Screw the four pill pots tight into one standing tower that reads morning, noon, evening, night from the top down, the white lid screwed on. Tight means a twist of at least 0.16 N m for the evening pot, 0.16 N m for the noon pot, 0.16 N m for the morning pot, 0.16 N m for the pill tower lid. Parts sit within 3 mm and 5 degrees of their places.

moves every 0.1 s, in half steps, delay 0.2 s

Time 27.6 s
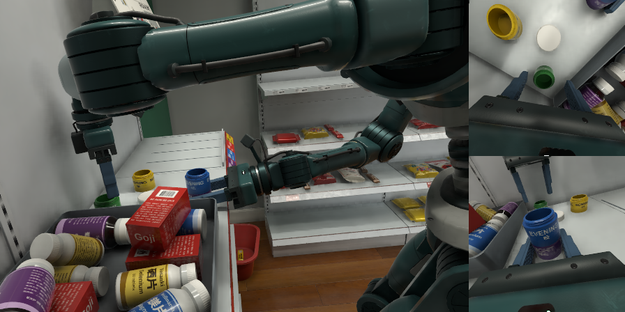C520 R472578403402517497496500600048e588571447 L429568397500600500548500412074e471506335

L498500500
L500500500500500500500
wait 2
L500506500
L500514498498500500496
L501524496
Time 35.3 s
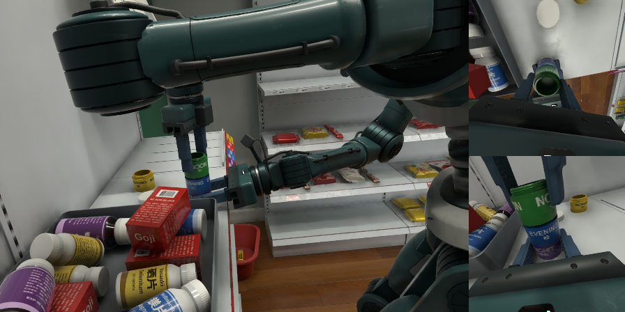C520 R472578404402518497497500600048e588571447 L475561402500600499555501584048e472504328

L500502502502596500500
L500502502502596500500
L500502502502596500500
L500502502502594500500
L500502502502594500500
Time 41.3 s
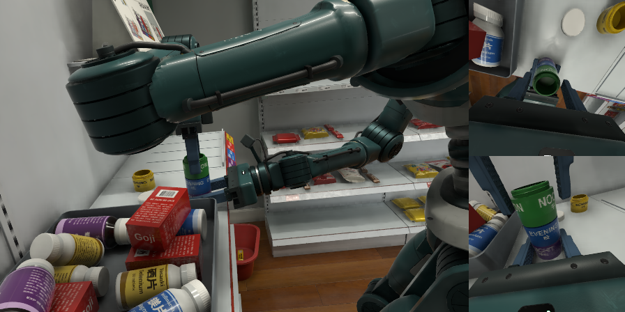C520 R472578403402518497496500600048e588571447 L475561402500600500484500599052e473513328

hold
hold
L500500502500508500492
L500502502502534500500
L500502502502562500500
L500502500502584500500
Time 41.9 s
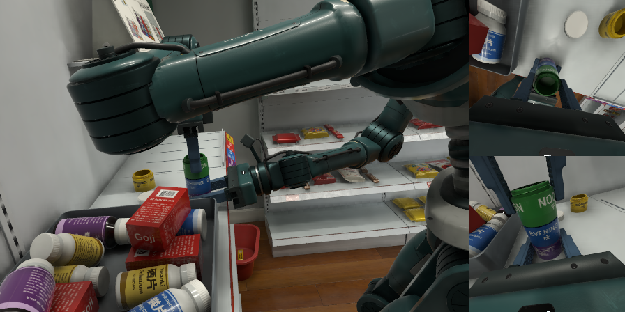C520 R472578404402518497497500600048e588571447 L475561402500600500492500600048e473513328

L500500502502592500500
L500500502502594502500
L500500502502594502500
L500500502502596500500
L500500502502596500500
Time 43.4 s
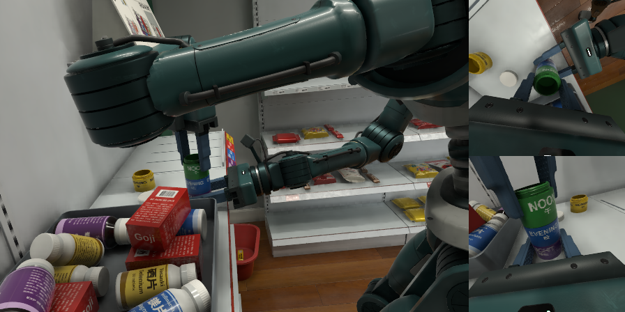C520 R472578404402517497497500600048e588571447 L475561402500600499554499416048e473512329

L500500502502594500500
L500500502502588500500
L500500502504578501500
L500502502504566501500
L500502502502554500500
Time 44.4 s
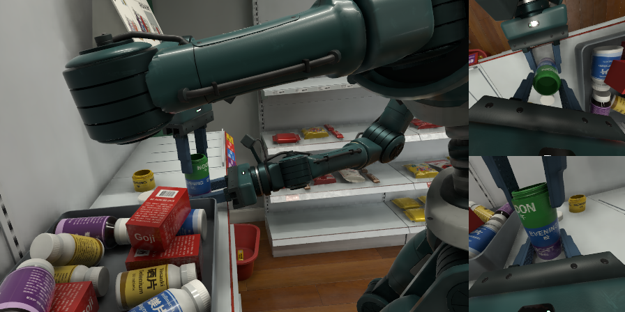C520 R472578404402518499499500600048e588571446 L475561402500600499456499410048e473511329

hold
hold
hold
L500498500500500500510
L500490500500490498500
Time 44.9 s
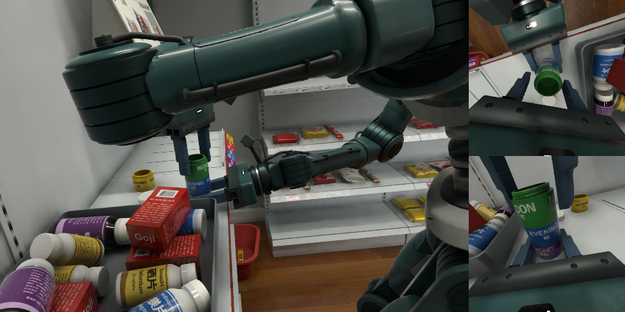C520 R472578403402518496496500600048e588571447 L475562402500600500454500411068e473511328

L498476500500472498500
L490458499500444500500
L478444499500416500500
L456462499500398498500
L431498500500390498500
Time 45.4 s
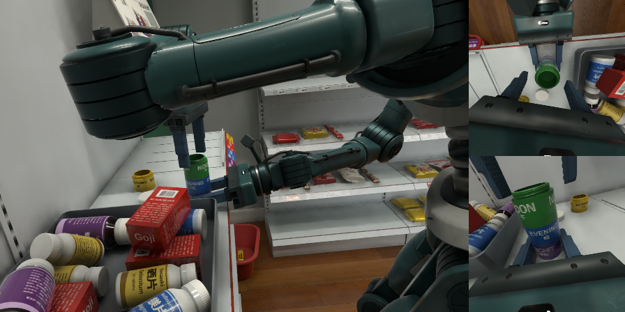C520 R472578403402518496496500600048e588571447 L472552402500600501500501400073e472508328

L424532505500388500500
L429552514500390500500
L438560521498392500500
L446562526498394500500
L455558532500400500500
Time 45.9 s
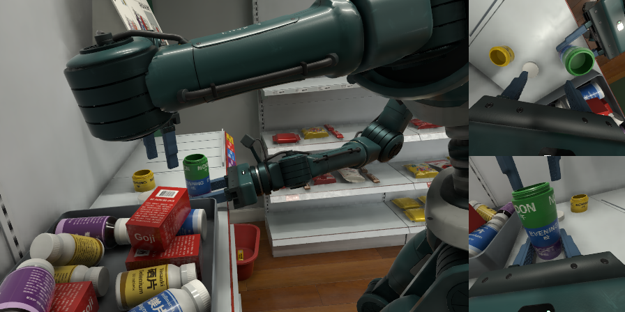C520 R472578403402518497496500600048e588571447 L454562405500600500585500447073e472512332

L460554537500408500500
L466546541500416500500
L471538542500422502500
L481526536500440502500
L488514525500462500500
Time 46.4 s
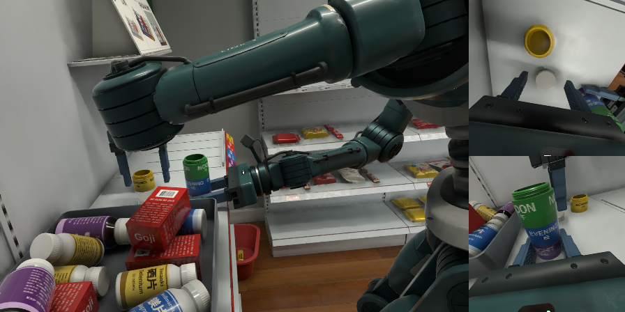C520 R472578403402518497496500600048e588571447 L444575415500600499597500523073e472518345

L494506513500480500500
L497502506
hold
hold
hold
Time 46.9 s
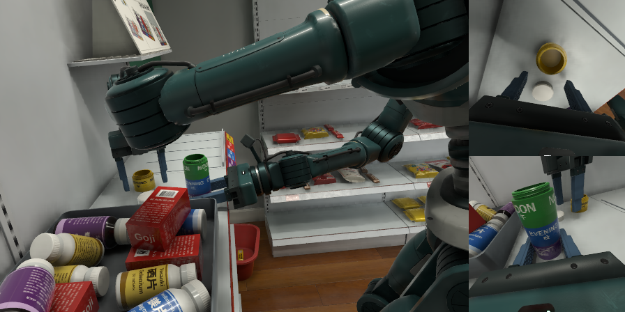C520 R472578403402518496496500600048e588571447 L443576417500600499593500536073e473519349

L497500506
L494502513502498500503
L491502523502496500500
L487504530502496500489
L487506534
L487508530500498500493
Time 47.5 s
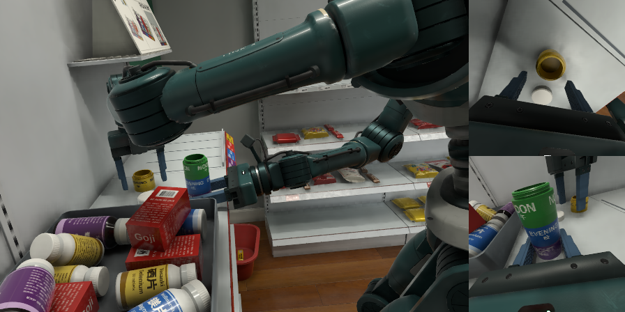C520 R472578403402518497496500600048e588571447 L441576422500600501593500538071e473519354

L491506523
L496504514500500502478
L497502506
hold
hold
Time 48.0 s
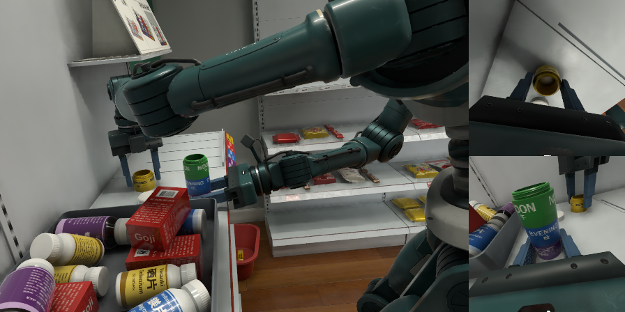C520 R472578403402518497496500600048e588571447 L439578427499600500592501538049e474519361

hold
L502492500500498500493
L506486501500492500504
L520488501500476498500
L538494500500460498500
L549500499500450500500
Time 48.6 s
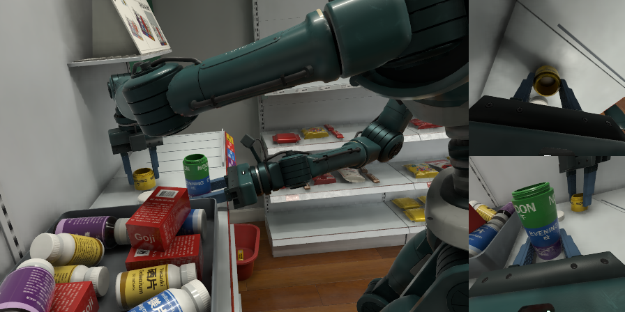C520 R472578403402518496496500600048e588571447 L440576427499600500591501542048e474519360

L553500500498448500500
L555500500498446498500
L555496500500444498500e498504486
L559494501500442498500
L563488501498438498500
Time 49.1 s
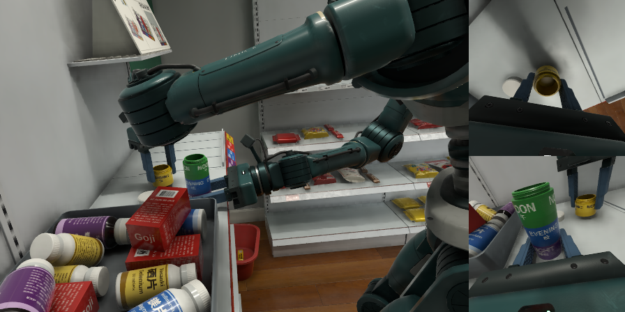C520 R472578403402518496496500600048e588571447 L455575427499600500558500581048e474521355

L567480500498430498500
L571468498498422500500
L572450493498410500500
L567434486498402498500
L548420475500396498500e486454484
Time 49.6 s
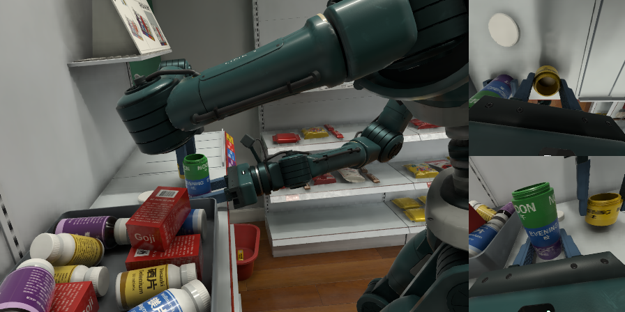C520 R472578403402518496496500600048e588571447 L471570427499600500503500600048e474522353

L530412462498394498500e480432469
L509422443498398498500e483428451
L494444432498406498500e491454438
L489472440500428498500e498476443
L492494458500454498500
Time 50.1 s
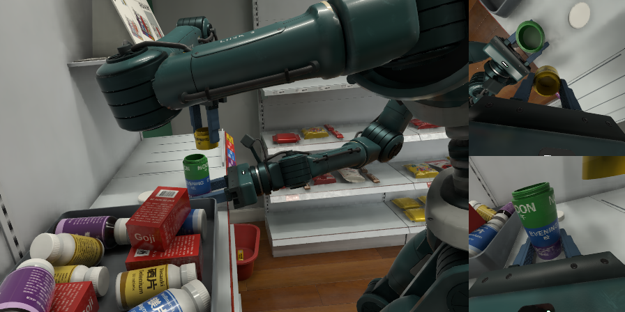C520 R472578403402517496496500600048e588571447 L480550417499600500422500562048e471509343

L497502479498476500500
hold
L500500500
hold
hold
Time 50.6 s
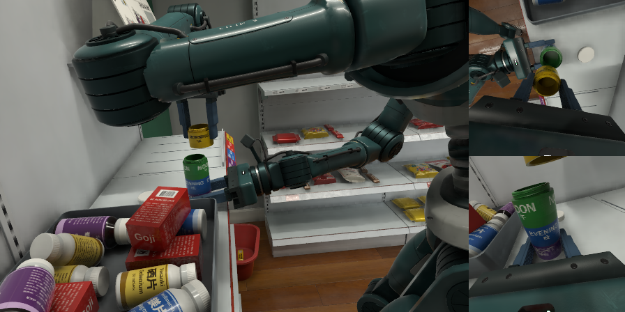C520 R472578403402518496496500600048e588570447 L479548410500600499407500536048e471508338

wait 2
L496502489
L489504478
L486506472502500498500
L486508470
L489510476
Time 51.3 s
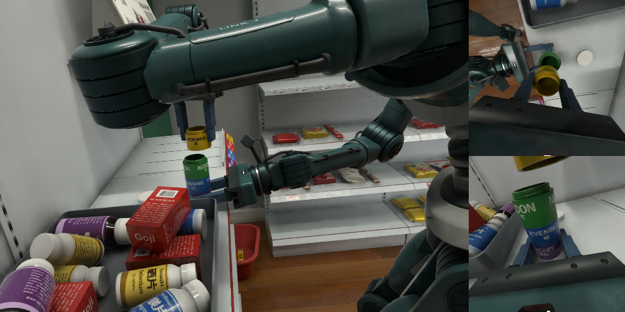C520 R472578403402518496496500600048e588570447 L477549406500600500407500536048e472509333

L492512485
L497512493
L498510498
L500508500
L500506500
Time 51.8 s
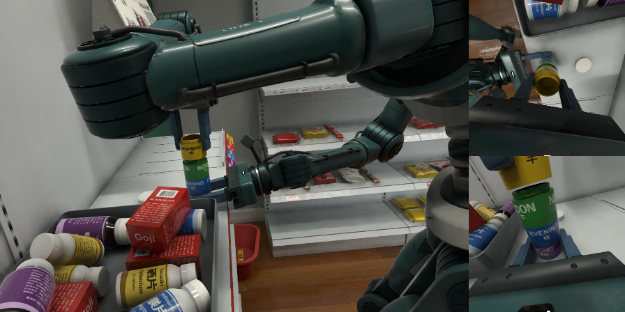C520 R472578403402518496496500600048e588570447 L475552402501600500407501536048e472510329

L500504500
hold
hold
L500500500
L500502500
L500504500
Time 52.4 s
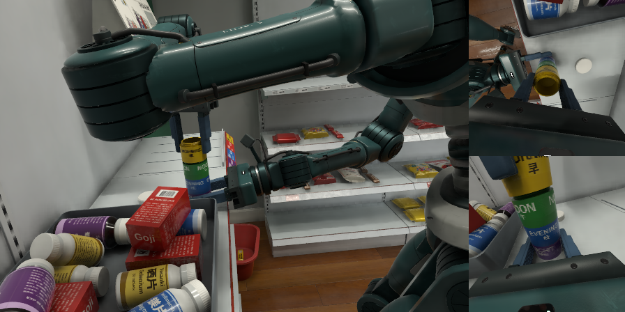C520 R472578403402518496496500600048e588570447 L475553402500600500407500536048e472510329

hold
L500504500502506500500
L500504500502530500500
L498504500500560500500
L498504500500582500500
L498502500502592500500
L500502500502596502500
L500502502502596502500
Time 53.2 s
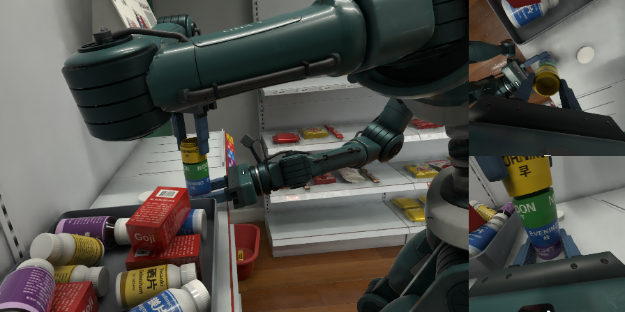C520 R472578403402518497497500600048e588570447 L475553402501600500433501574048e473510329

L498504502502596502500
L498502502502594500500
L498502502502594500500
L500502502502594502500
L500502502502596502500
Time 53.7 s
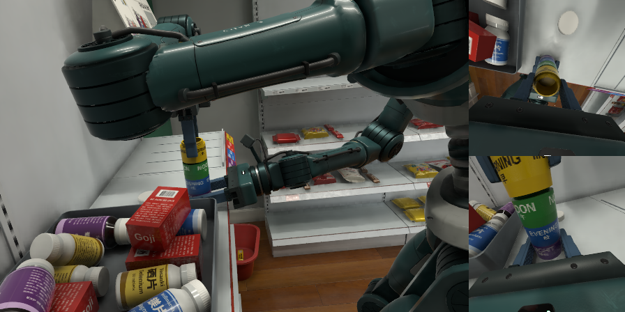C520 R472578403402518497497500600048e588570447 L475553402501600499513501599048e472510329

L500502502502596500500
L498502502502596500500
L500502502502594500500
L500502502502596500500
L500502502502596500500
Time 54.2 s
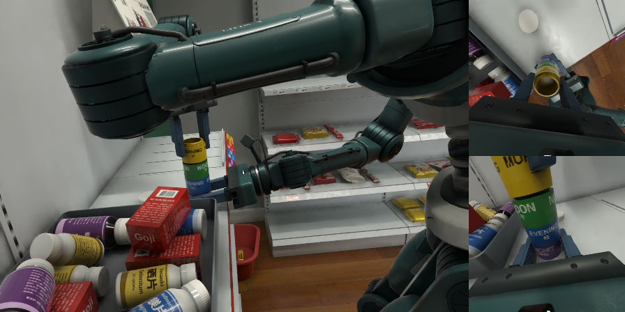C520 R472578403402518497497500600048e588570447 L475553402500600499585501553048e472510330

L500502502502594500500
L500502502504594501500
L500502500504594501500
L500502500502596500500
L500502502502596500500
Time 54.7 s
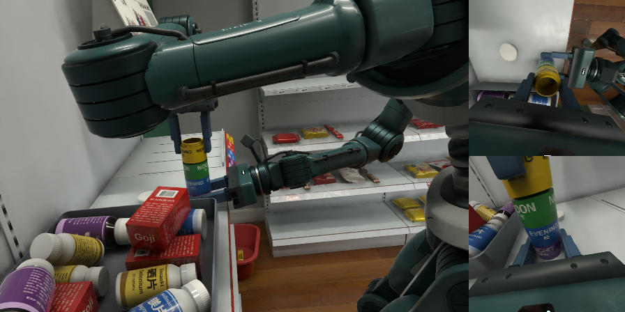C520 R472578403402517497497500600048e588570447 L475553402500600499592500462048e472509329

L500500502502596500500
L500502502502594500500
L500502502502596500500
L500502502502596500500
L500502500502594500500
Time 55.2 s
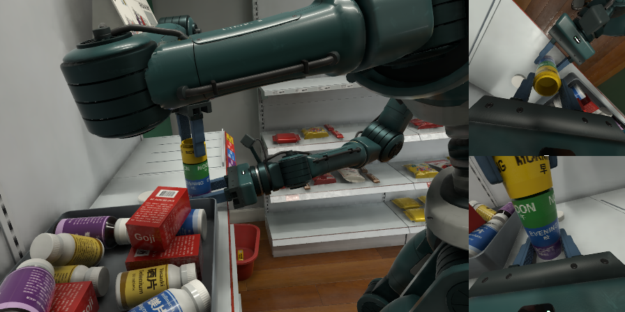C520 R472578403402517497497500600048e588570447 L475553402500600499538499407048e472509329

L500502500502594500500
L500502500502594500500
L500504502502596500500
L500504502502596500500
L500504500502594500500
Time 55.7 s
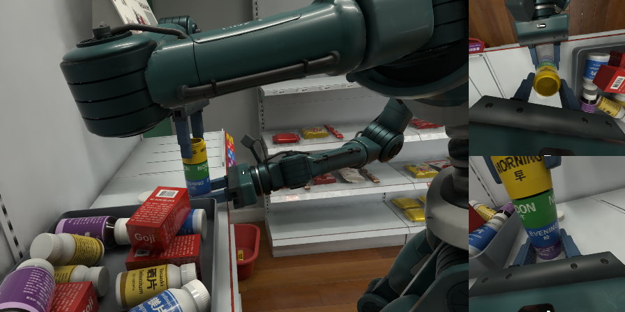C520 R472578403402517497497500600048e588570447 L475553402500600499453499411048e472509329

L500502500502594500500
L500502500502592500500
L500504500502564500500
L500502500502528500500
hold
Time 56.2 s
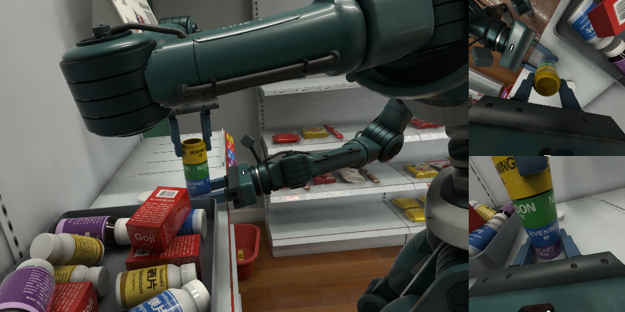C520 R472578403402518497497500600048e588570447 L475553402500600500402500479048e472509328

hold
L500502500500500500514
hold
hold
hold
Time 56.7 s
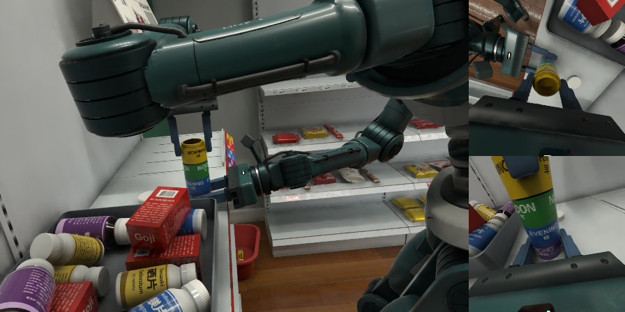C520 R472578403402518496496500600048e588570447 L475554402500600500402500481062e472509328

L500500500500494500500
L500498500500480500500
L500496502500458498500
L500496502500432498500
L500500500500414500500
